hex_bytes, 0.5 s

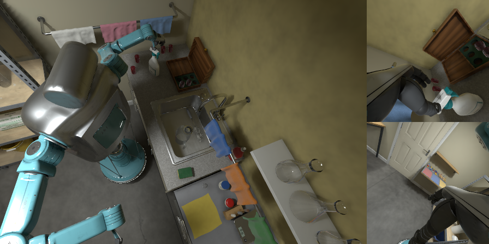R -235 946 -91, 0 100 0, -98 0 -21, 96, tips 15 -12 123, 21 106 124, 4 106 125. L -41 968 998, -17 97 19, -74 0 -67, 55, tips 15 -12 124, 21 -82 125, 4 -82 125. Base. Camera 1278, 14 91 40, 99 -15 0

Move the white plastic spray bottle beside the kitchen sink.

80080080080080080000080080080080080080080080080079482D9C48008008008057FF7DB800801815800808822800800800800
